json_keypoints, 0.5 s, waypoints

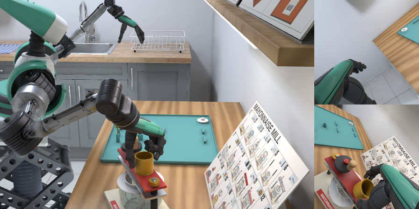R 315 -662 188, 0 -1 -100, 91 42 0, 57, tips 15 11 125, 24 83 126, 6 82 125, -10 40 62, -21 39 56. L 529 395 293, 0 1 -100, -94 34 1, 96, tips 15 12 123, 21 -106 124, 4 -106 125, -13 -107 122, -28 -104 102. Base. Camera 106 -1458 640, 28 90 -35, 96 -29 0
{"right": {"points": [314.3, -660.7, 307.9, 279.9, -677.6, 187.9, 349.8, -645.6, 188.0], "thumb": [14.9, 10.7, 124.5], "index": [24.0, 82.7, 125.7], "middle": [6.2, 82.4, 125.2], "ring": [-9.7, 40.1, 62.3], "little": [-21.2, 39.5, 56.5]}, "left": {"points": [529.2, 394.1, 413.5, 474.3, 414.7, 293.8, 583.4, 375.2, 293.1], "thumb": [15.1, 12.0, 123.1], "index": [21.1, -105.7, 124.2], "middle": [4.0, -106.2, 125.3], "ring": [-12.5, -106.9, 121.5], "little": [-28.1, -104.4, 102.2]}, "base": [0.0, 0.0, 0.000]}

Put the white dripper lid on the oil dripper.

{"right": {"points": [314.5, -660.8, 318.9, 280.0, -677.8, 198.9, 350.1, -645.6, 199.0], "thumb": [15.0, 10.0, 124.5], "index": [24.0, 82.9, 125.7], "middle": [6.7, 82.4, 125.3], "ring": [-9.7, 40.5, 65.5], "little": [-21.2, 39.5, 59.1]}, "left": {"points": [529.4, 394.2, 413.3, 474.5, 414.8, 293.7, 583.5, 375.2, 293.0]}}
